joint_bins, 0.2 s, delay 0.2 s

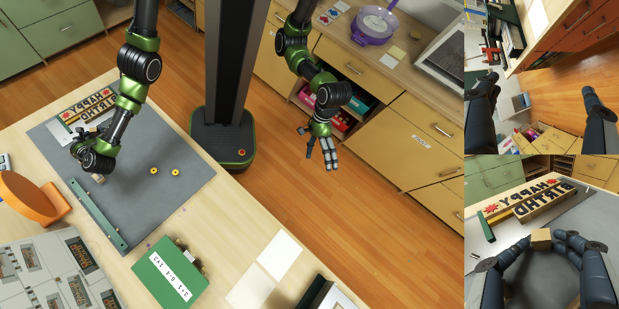R joints 28 24 42 -65 -86 -133, 340 -551 33, -83 -15 -53, -18 98 0, 37, tips 0 -28 145, 12 27 147, -12 27 147. L joints 10 -12 124 0 -100 -1, 496 295 176, 77 14 -62, -61 -9 -78, 126, tips 0 75 145, 12 -74 147, -12 -74 147. Torso joints 691. Base. Camera 793 -92 869, -41 10 -91, 2 99 10

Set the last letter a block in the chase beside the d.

141 103 183 158 146 123 76 128 128 128 128 128 128 128 128 128 128 128 128 128 128 128 255 128 128 128 128 128 128 128 128 128 128 128 128 128
